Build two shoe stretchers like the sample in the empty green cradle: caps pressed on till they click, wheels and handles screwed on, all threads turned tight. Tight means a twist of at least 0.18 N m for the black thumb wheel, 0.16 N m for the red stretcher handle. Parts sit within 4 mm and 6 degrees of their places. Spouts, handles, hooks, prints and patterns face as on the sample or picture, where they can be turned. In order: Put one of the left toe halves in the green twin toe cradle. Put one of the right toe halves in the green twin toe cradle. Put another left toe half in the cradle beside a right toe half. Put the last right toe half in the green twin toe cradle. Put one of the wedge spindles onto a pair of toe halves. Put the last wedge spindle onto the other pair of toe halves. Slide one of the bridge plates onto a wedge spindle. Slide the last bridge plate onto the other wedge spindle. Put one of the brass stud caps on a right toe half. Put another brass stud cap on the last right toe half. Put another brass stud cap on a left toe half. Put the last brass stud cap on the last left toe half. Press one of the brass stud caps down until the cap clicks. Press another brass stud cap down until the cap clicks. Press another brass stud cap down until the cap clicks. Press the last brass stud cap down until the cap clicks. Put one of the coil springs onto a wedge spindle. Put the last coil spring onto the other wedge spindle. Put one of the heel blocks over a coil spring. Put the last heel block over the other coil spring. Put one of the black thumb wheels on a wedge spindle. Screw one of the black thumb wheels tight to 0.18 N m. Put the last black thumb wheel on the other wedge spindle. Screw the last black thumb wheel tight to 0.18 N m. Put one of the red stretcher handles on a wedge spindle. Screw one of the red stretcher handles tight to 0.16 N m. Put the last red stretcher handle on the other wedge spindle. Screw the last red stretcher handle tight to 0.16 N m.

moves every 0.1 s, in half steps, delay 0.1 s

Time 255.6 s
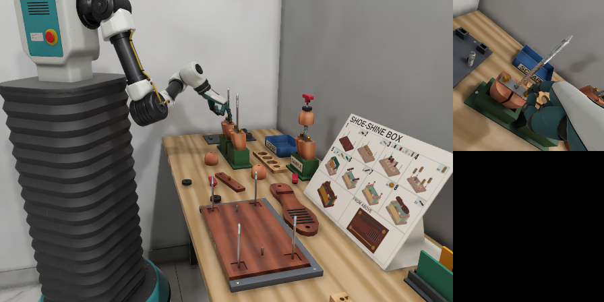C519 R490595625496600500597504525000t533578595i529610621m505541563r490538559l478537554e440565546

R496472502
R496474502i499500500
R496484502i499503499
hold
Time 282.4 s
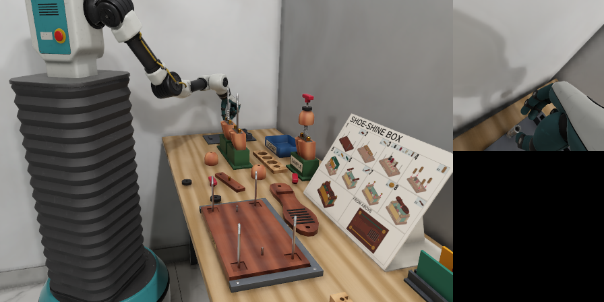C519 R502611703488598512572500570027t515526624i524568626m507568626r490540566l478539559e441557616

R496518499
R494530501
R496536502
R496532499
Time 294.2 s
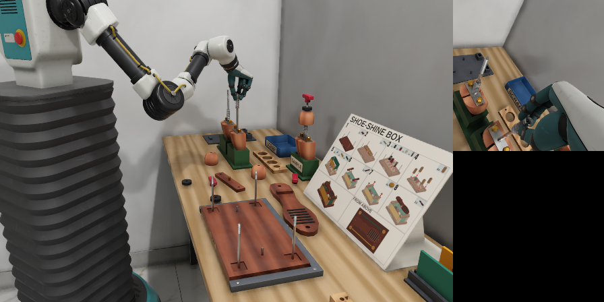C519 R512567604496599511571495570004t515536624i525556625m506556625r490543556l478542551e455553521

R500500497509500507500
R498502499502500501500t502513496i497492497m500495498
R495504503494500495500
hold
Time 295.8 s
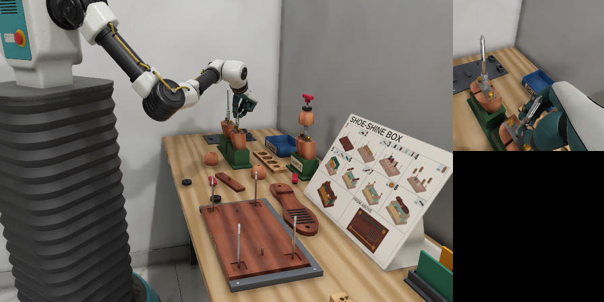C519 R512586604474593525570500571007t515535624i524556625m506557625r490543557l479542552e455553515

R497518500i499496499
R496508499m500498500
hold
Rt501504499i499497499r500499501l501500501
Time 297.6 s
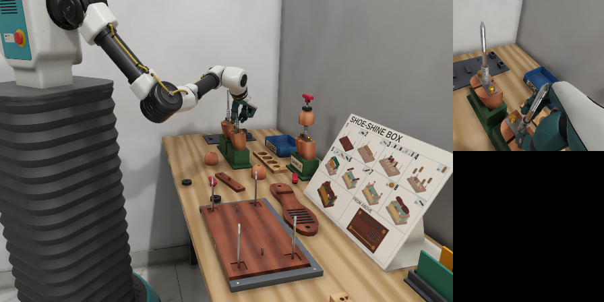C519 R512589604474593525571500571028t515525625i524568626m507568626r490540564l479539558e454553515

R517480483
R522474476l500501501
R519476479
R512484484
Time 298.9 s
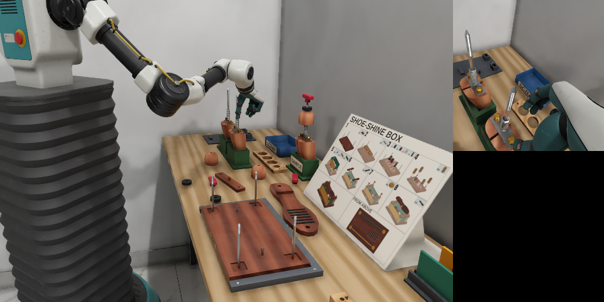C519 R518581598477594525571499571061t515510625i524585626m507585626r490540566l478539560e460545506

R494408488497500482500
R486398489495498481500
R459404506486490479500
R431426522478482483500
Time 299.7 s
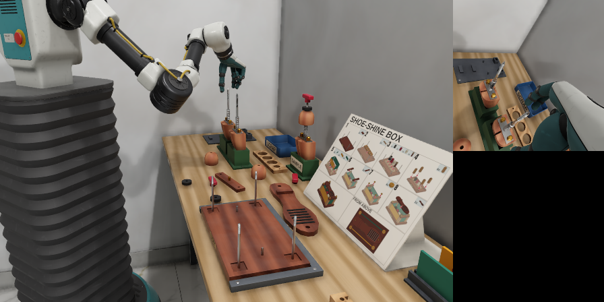C519 R499559599495600504556499583068t515505625i524588626m507588625r490540566l478539560e457551513

R459600500
R469604503498496499500
R475608508500498497500
R478606511498498496500
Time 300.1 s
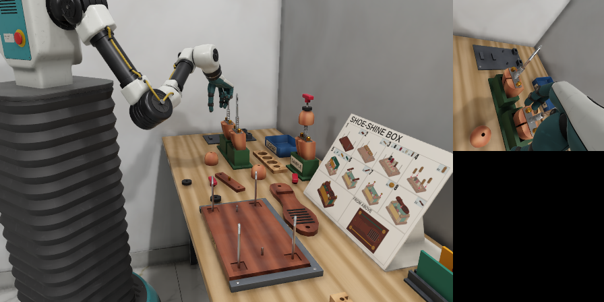C519 R492578599495600501552501585068t515505625i524588626m507588625r490540566l478539560e444560514

R480606509498500496500
R481602508499500494500
R481592508
R483576505
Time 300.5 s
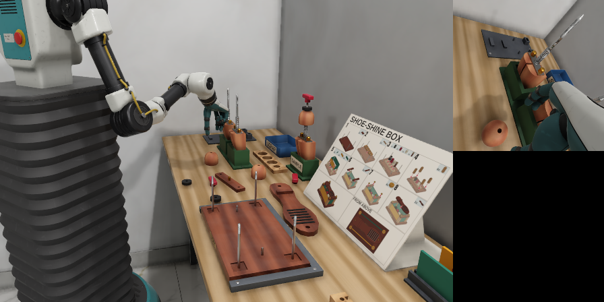C519 R488602601498600500551501586068t515505625i524588626m507588625r490540566l478539560e429567518

R489550504500500497500
R493530502
R496512502
hold
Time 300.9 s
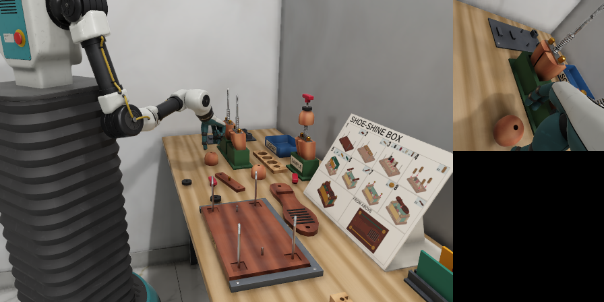C519 R485615602500600500551500586068t515505625i524588626m507588625r490540566l478539560e422569520

hold
R499504502
R499514502
R499526502501500498500
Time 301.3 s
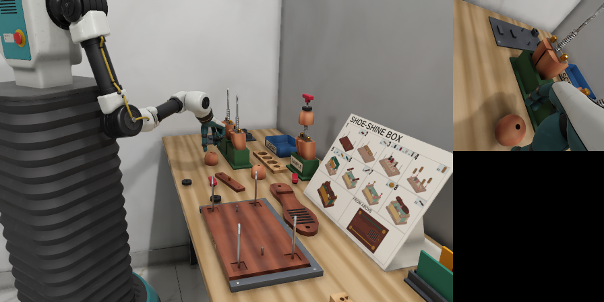C519 R485617602500600500551500586068t515505625i524588626m507588625r490540566l478539560e422569520

R499534502
R497536500
R499532502
R499526502
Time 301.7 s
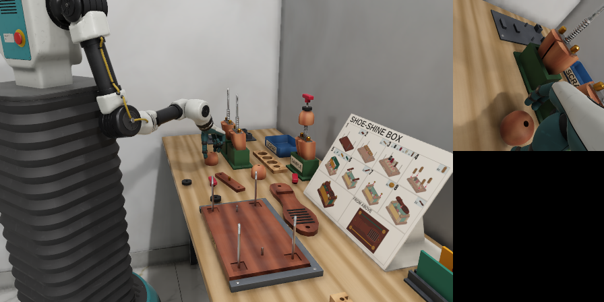C519 R486624602500600500551500586068t515505625i524588626m507588625r490540566l478539560e421570522

R499518502
R499508502
hold
hold
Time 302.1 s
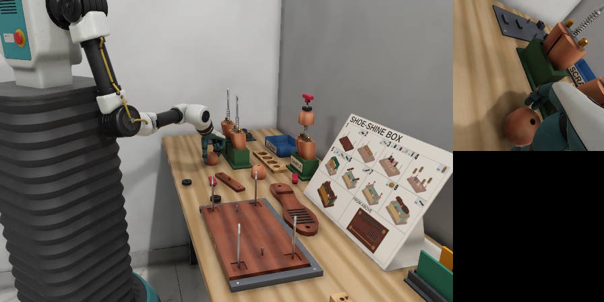C519 R486627602500600500551499586068t515505625i524588626m507588625r490540566l478539560e420570522

Rt500504500i500496500m500494501
Rt500511500i500490500m500488501
Ri500490500m500489500
Rt500509500i500495500
Rt500498499m500498499
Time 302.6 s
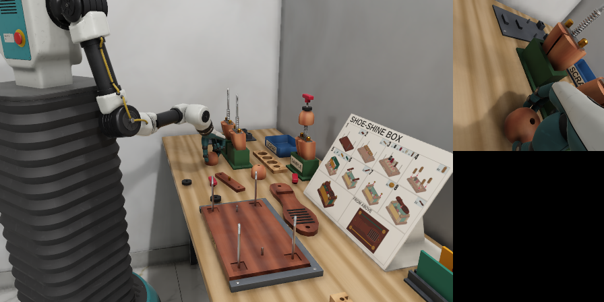C519 R486627602500600501551499586050t515513625i524579626m507579626r490540566l478539560e420570522

Rt501506499i500496499m500495498r500500499l501500499
Rt501515498i499492499m499491498r500500497l501500497
Rt502522497i499490499m499490498
R497496500t501521497i499491499r500500497l501500497
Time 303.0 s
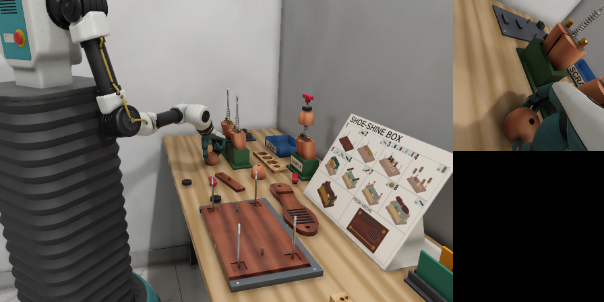C519 R486627602500600500551499586048t515514624i523577625m506577625r490540563l479539557e420570522

R497488500t501522496i499488498m500488497r500500497l500500498
R497478500l500500498
R500464500t501520496r500500497l500500498
R498454499t500519497i499489499m500490498l500501498
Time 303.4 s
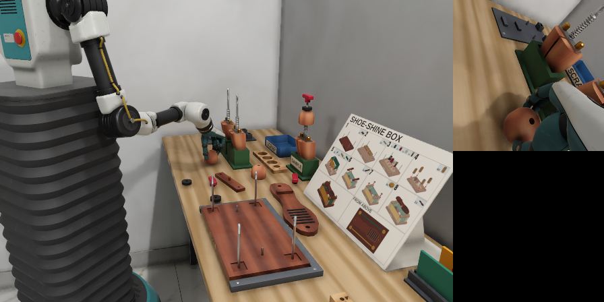C519 R486623602501600501551499586047t515514624i523577625m506576625r490540560l479539555e421570521

R497458500t500518497i499490498r500501497l500501498
R497472500m500491498l500501498
R499484502t501517498i499491499l500501498
Rt501516498i499492499m500492498r499501499
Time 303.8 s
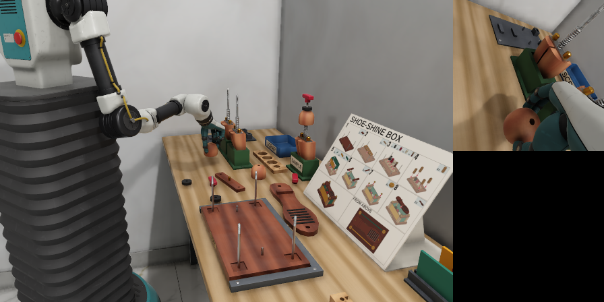C519 R485617602501600501551499586047t514514624i523577625m506576625r490541557l478541552e422569520

Rl500501499
Rr500501499
Rt501515498r500502499
hold
R499498502
Ri500493499
R499498502
Rt500515498
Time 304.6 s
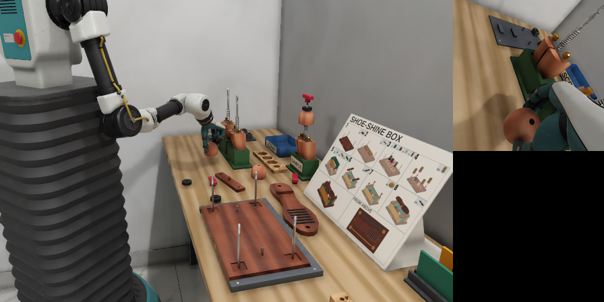C519 R486617602500600500551499586047t514514624i524577626m506576625r490543556l478542551e422569521

Ri499493499m500493499
hold
R498492503
R496484505
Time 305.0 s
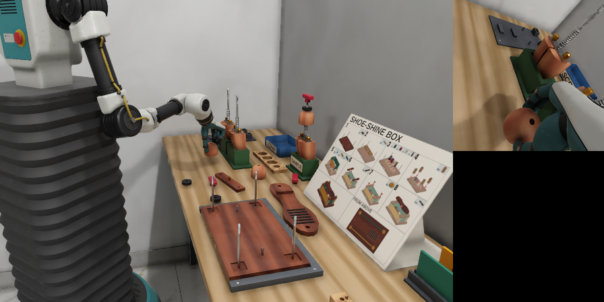C519 R486617602500600500551499586048t514514624i524577626m506576626r490543556l478542551e422569521

R497470507t501513498
R497452513
R497432520500502503500
R497416526t501514498
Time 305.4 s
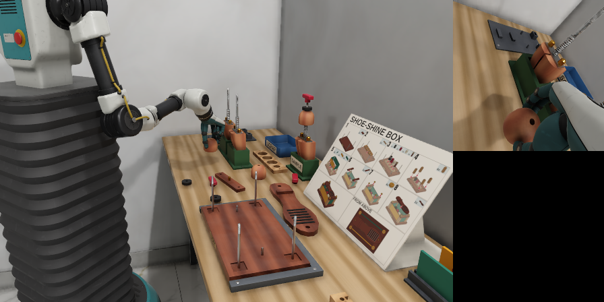C519 R485610604500600501551499586048t514514624i524577626m506576626r490543556l478542551e423569523

R503406528500502503500t501515498
R509402530
R518402532499500502500
R525404533
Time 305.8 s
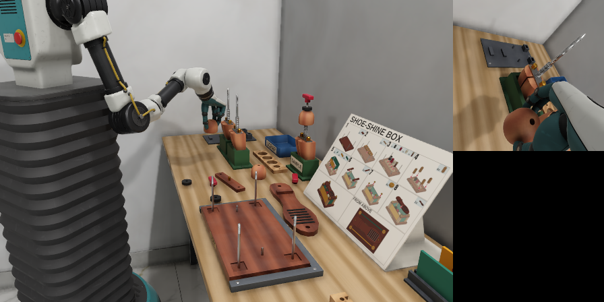C519 R487590610498600501552500585048t514514624i524577626m506576626r490543556l478542551e429567532

R529408534497498500500
R530408537
R529408541
R528412545501502496500
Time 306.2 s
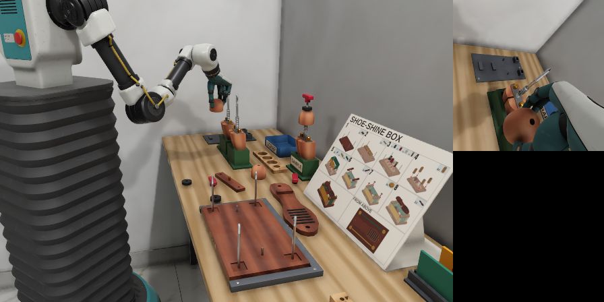C519 R493571618498600500552501586048t514514624i524577626m506576626r490543556l478542551e440560546

R524418553
R524426560501500496500t502514499m501493498
R524442563
R525466558501498498500
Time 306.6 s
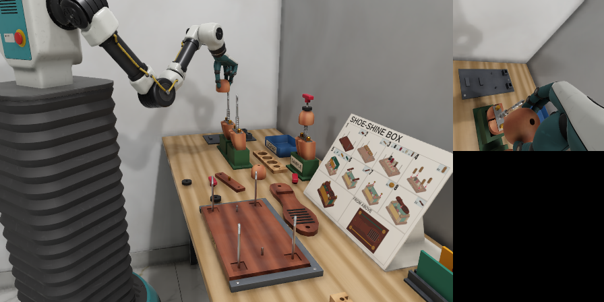C519 R499555630500600500552500585048t515513624i524577626m507576626r490543556l478542551e444551563

R519484546
R513494531500498500500
R505496517
hold
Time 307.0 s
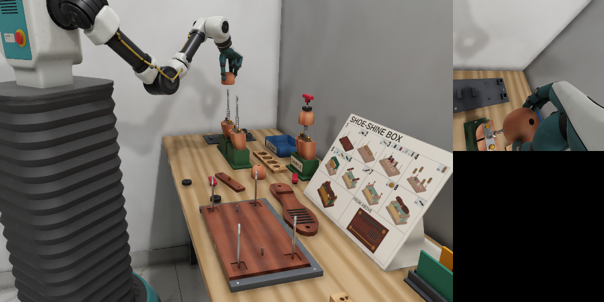C519 R504552639500600500551500586048t515513625i524577626m507576626r490543556l478542551e445545570

Rt500515498
hold
hold
hold
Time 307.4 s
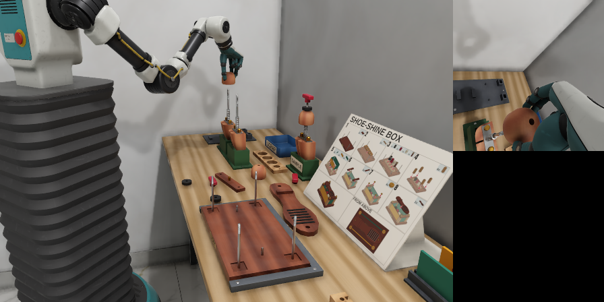C519 R504552639500600500551500586048t515513624i524577626m507576626r490543556l478542551e445545570

hold
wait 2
R494504498500500497500
R493514497
R493520497
